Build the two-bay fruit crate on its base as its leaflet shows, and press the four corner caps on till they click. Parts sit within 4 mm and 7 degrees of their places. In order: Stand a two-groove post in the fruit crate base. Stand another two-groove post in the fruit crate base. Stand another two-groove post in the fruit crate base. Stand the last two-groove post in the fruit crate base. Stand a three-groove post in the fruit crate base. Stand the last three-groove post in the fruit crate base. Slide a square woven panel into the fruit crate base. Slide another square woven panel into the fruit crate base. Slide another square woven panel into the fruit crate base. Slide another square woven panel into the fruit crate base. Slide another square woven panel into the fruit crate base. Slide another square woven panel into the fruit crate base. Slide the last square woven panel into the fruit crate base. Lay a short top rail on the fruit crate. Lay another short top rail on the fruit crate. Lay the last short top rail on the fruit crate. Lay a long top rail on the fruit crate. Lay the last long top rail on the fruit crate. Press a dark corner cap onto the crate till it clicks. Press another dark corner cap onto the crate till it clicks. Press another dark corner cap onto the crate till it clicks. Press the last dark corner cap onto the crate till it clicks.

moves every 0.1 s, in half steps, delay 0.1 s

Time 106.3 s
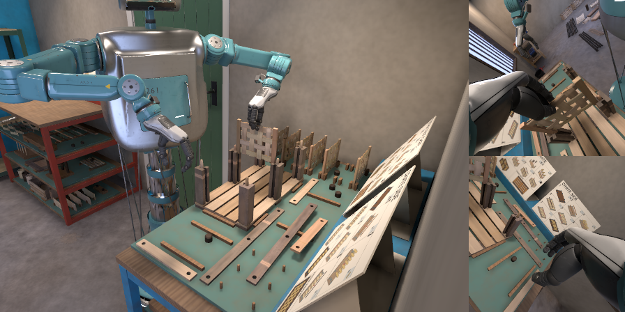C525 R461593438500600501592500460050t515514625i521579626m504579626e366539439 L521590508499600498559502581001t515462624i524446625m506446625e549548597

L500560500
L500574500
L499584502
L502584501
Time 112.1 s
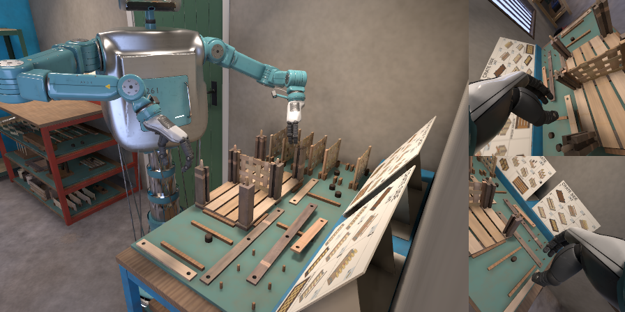C525 R461593438500600501592500460050t515514625i521579626m504579626e366539439 L560605517516599506513492599026t515474624i524433625m507433625e541564606

L587508520501464485500
L587508520503462486500
L588508518504462484500
L588508518504464484500
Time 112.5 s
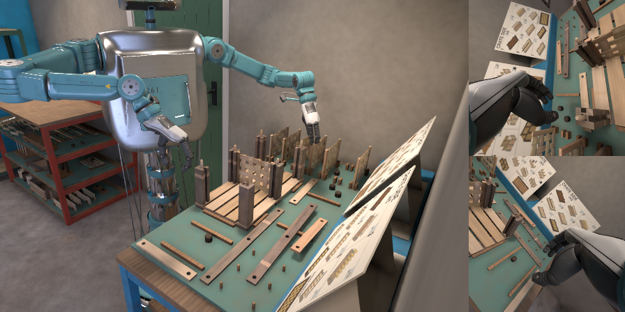C525 R461593438500600501592500460050t515514625i521579626m504579626e366539439 L578607521523596513486490598026t515474624i524433625m507433625e541564605

L586508517503464486500
L586508517503462486500
L588508518502462483500
L588510518502462483500
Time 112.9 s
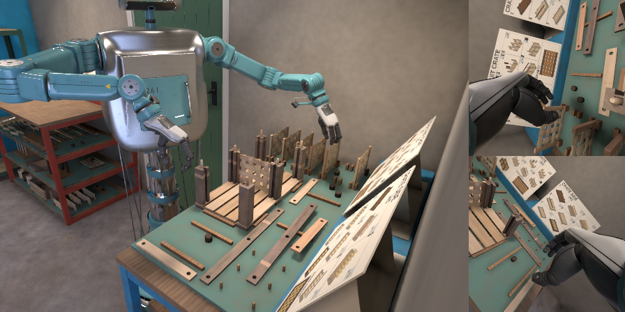C525 R461593438500600501592500460050t515514625i521579626m504579626e366539439 L597608525528593523459490591026t515474624i524433625m507433625e542566600

L588508518504464484500
L589510517503464486500
L589512517503464486500
L584516516503466486500
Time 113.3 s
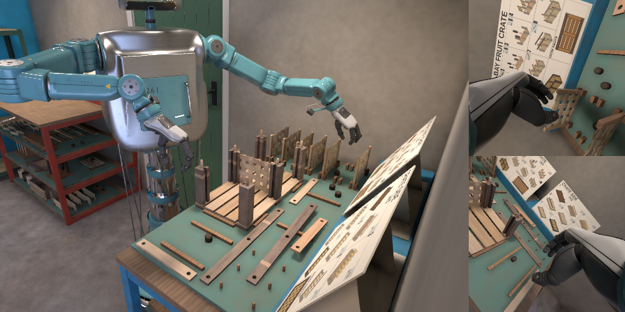C525 R461593438500600500592500460050t515514625i521579626m504579626e366539439 L615610529530590532436494576026t515474624i524433625m507433625e543569590

L576520514502472488500
L565526510501482489500
L545528506501490494500
L525528504
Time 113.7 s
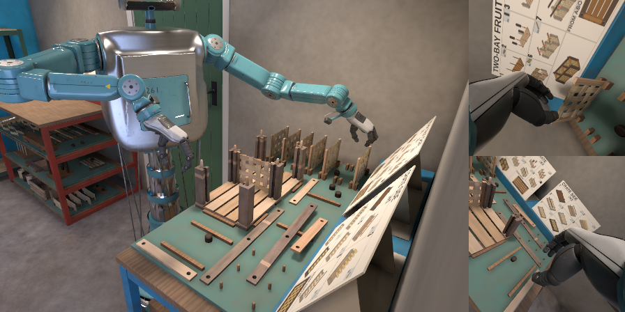C525 R461593438500600500592500460050t515514625i521579626m504579626e366539439 L630613533529587539422498563026t515474624i524433625m507433625e544569576

L511518501
hold
hold
hold
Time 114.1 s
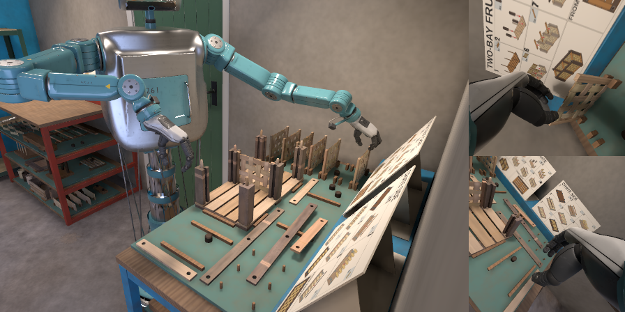C525 R461593438500600501592500460050t515514625i521579626m504579626e366539439 L635617534530586541420499560026t515474624i524433625m507433625e544569572

L503514499
L505526498
L504536497499500497500
L502536496t500496500i500503500m500502500
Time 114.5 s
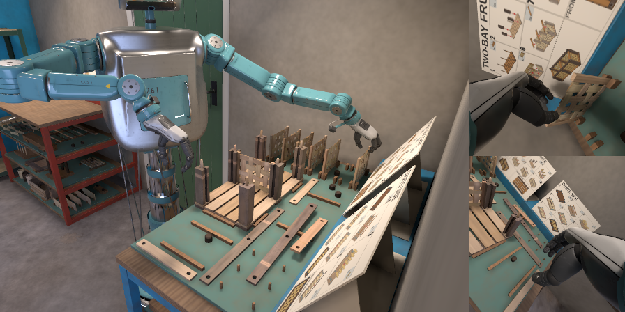C525 R461593438500600501592500460050t515514625i521579626m504579626e366539439 L635620533530586541420499560026t515474624i524433625m507433625e544569571

L500534500t500495500i500505500m500504500
L502526501m500504500
L500520500t500497500i500501500m500501500
L501512498t501493498i499503499m500503499
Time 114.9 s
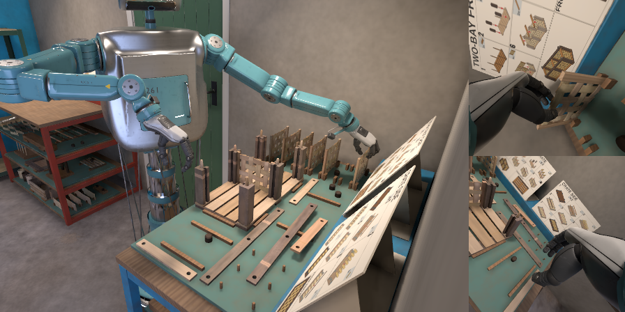C525 R461593438500600501592500460050t515514625i521579626m504579626e366539439 L636627533531586540420500560018t515469624i524437625m507436625e543571568

L500504500t500499500i500501500m500501500
Lt500502500
Lt500501501i500501501m500501501
Lt500497500i500505500m500504500
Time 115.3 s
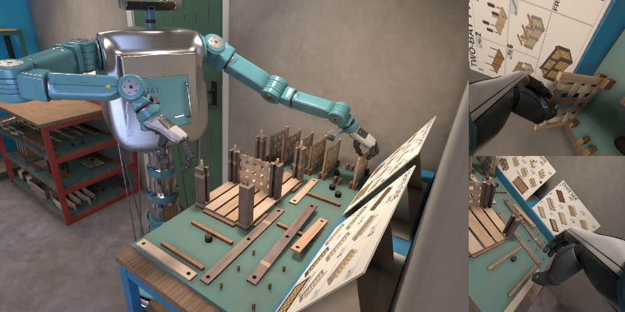C525 R461593438500600501592500460050t515514625i521579626m504579626e366539439 L636628533531586540420501560015t515468624i524438625m507437625e543571567

Lt500496500m500505500
Lt500496500i500506500m500505500
Lt500496500i500505500m500505500
Lt500496500i500506500m500505500
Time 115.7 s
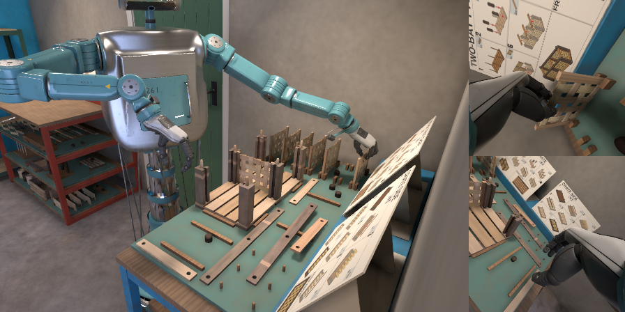C525 R461593438500600501592500460050t515514625i521579626m504579626e366539439 L636628533531586540420501560005t515464624i524444626m507443625e543571567

Lt500501500i500502499m500505500
Lt500498499i499503499m500501499
Lt501492497i499504498m500502498
Lt501486495i498506498m499503497
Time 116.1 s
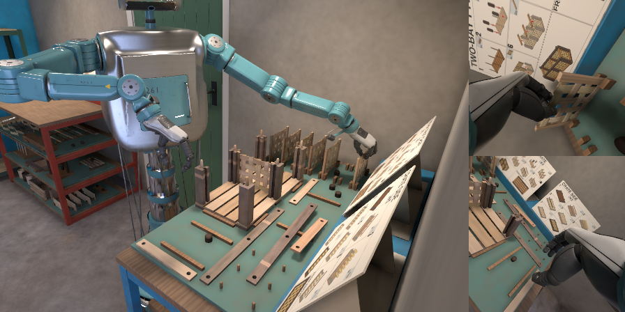C525 R461593438500600501592500460050t515514625i521579626m504579626e366539439 L636628533531586540420501560003t515465625i524446626m507446626e543571567

L500498500t501485495m499505497
L500480500i498507498m499505498
L500456500t501487496
L497428501500504500500
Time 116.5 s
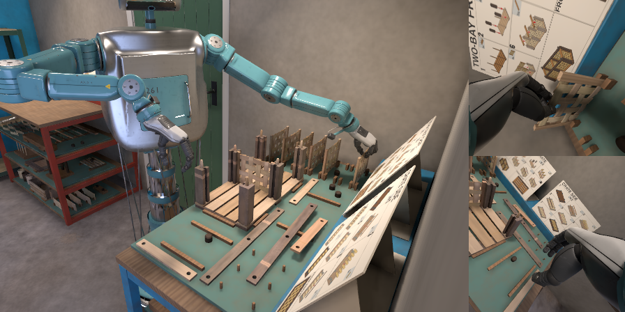C525 R461593438500600501592500460050t515514625i521579626m504579626e366539439 L636626533531586540420501560001t515462624i524446626m506446625e543571568

L490410501499510502500
L479406505499522502500
L465412506500534500500
L451424510500540500500
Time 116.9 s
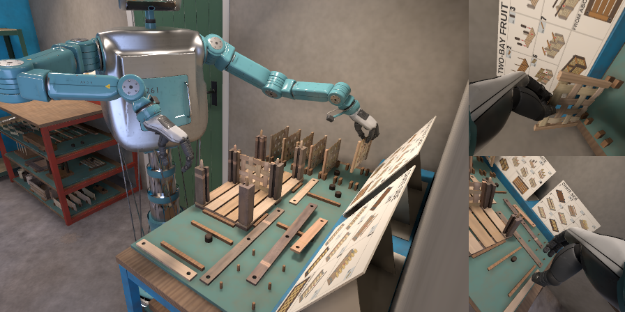C525 R461593438500600501592500460050t515514625i521579626m504579626e366539439 L633608534535586536427501569001t515462624i524447626m506446625e545568578

L441436511499540502500
L432450511499542502500
L425460512499542502500
L419468511499542502500e477468583
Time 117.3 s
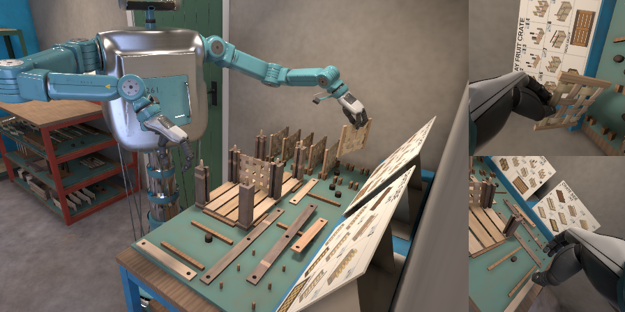C525 R461593438500600501592500460050t515514625i521579626m504579626e366539439 L623597535543586526447501585001t515462624i524447626m506446625e544562598

L419472511499542502500e467502564
L420476513499540502500e460524553
L421476516499540502500
L421476516499540502500
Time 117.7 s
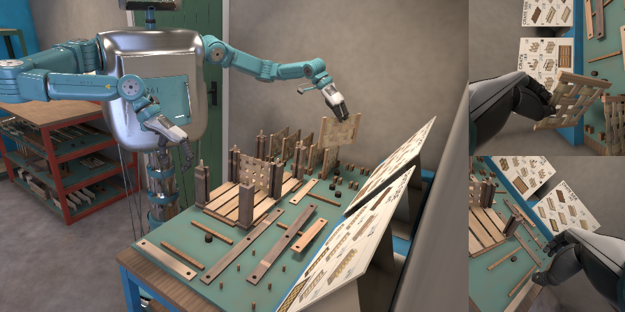C525 R461593438500600501592500460050t515514625i521579626m504579626e366539439 L606591537549586512474501597001t515462624i524447626m506446625e538560613

L421476516499540502500
L421476516499542502500
L422476514499542502500
L422476514499540502500
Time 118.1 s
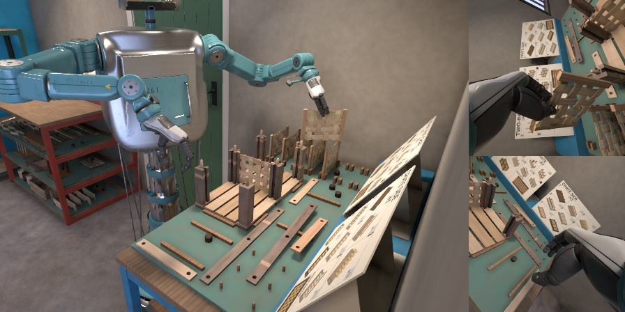C525 R461593438500600501592500460050t515514625i521579626m504579626e366539439 L588585540550587495508502600001t515462624i524447626m506446625e530566620

L422476514499540502500
L423476515499540502500
L423478515499542502500
L422480514499542502500
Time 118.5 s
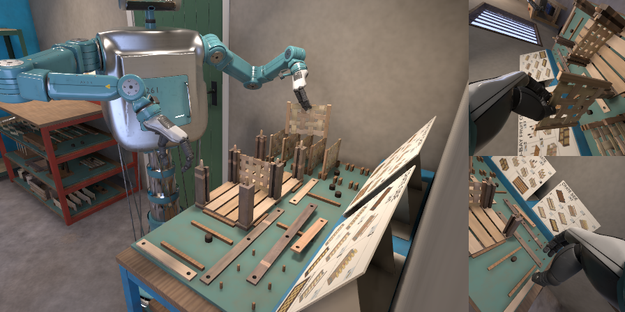C525 R461593438500600501592500460050t515514625i521579626m504579626e366539439 L571580542546587480536502593001t515462624i524447626m506446625e524570623

L422482514499540502500
L424490513499532502500
L431498510499524502500
L449510506499514502500
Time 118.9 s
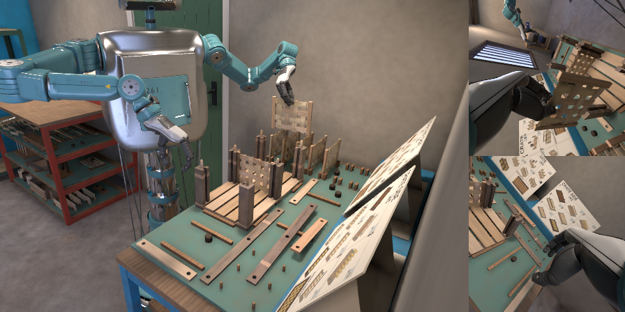C525 R461593438500600501592500460050t515514625i521579626m504579626e366539439 L555577545539586469558503581001t515462624i524447626m506446625e520573625

L470518504499508502500
L485516503
L495506502
hold
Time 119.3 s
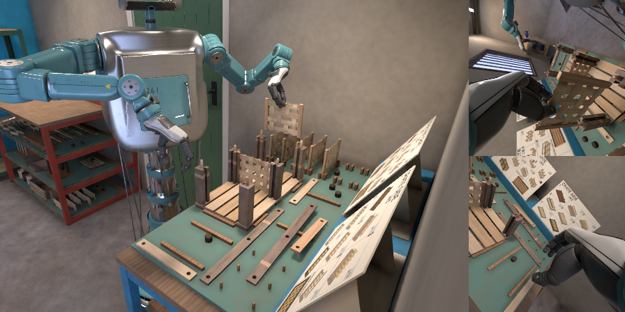C525 R461593438500600501592500460050t515514625i521579626m504579626e366539439 L549580546537587466563504578001t515462624i524447626m506446625e515576627

hold
L502504501497498505500
L504510502495498509500
L504522502
L502532501
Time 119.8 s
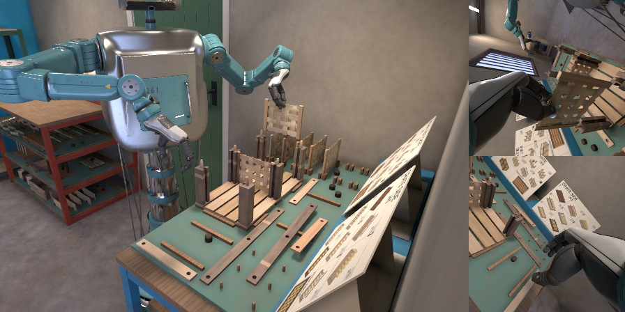C525 R461593438500600501592500460050t515514625i521579626m504579626e366539439 L549581546534587465562508578001t515462624i524447626m506446625e514577626

L500532500
L500524500e488502505
hold
L500504500
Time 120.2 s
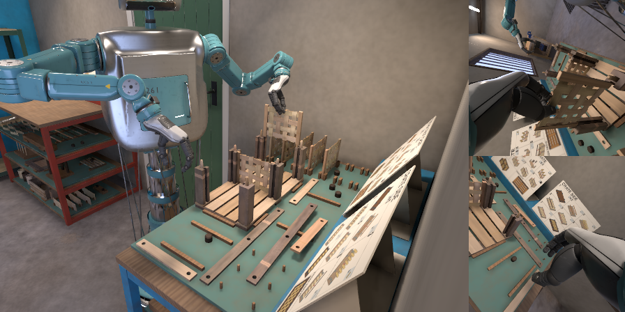C525 R461593438500600501592500460050t515514625i521579626m504579626e366539439 L549587546534587465562508578001t515462624i524447626m506446625e511578627

hold
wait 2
L499500502499500502500
hold
L501502503499500502500
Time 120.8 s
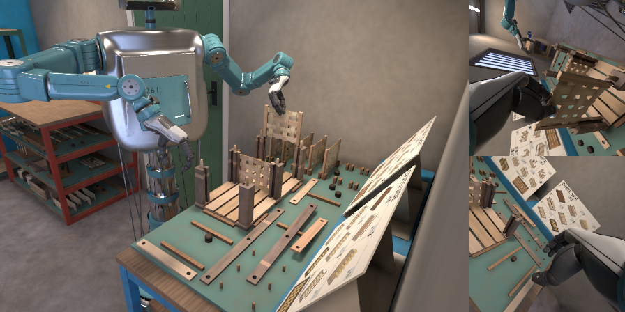C525 R461593438500600501592500460050t515514625i521579626m504579626e366539439 L549587546534587465562508578001t515462624i524447626m506446625e510578627

L500506500
L500508500t501488496i498508497
L500508500
L500512500
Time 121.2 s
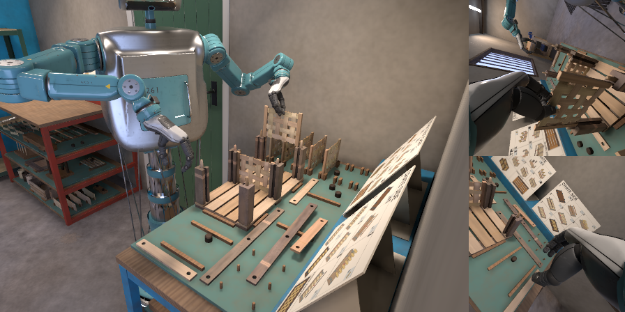C525 R461593438500600501592500460050t515514625i521579626m504579626e366539439 L549588546533587464562509578001t515462624i524447626m506446625e510579627

L500514500
hold
hold
hold
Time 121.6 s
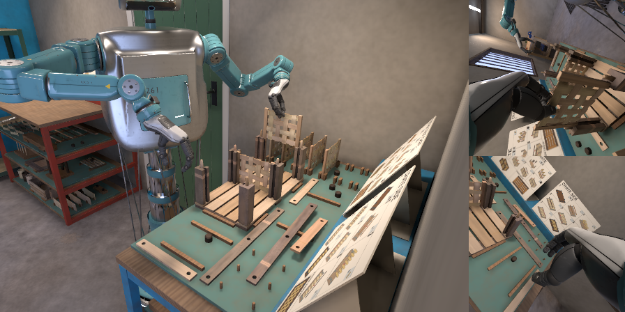C525 R461593438500600501592500460050t515514625i521579626m504579626e366539439 L549590546533587464562509578001t515462624i523447626m506446625e509580627

L500518500
L500538500
L499560502
L499574502
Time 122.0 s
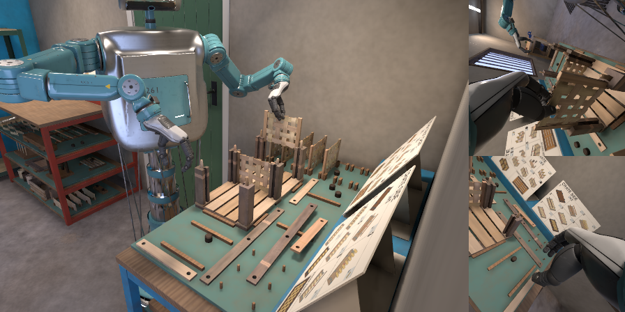C525 R461593438500600501592500460050t515514625i521579626m504579626e366539439 L549594546533587464562509578001t515462624i523447626m506446625e507581627

L499584502
L498584499502500501500
L498576499
L500566500
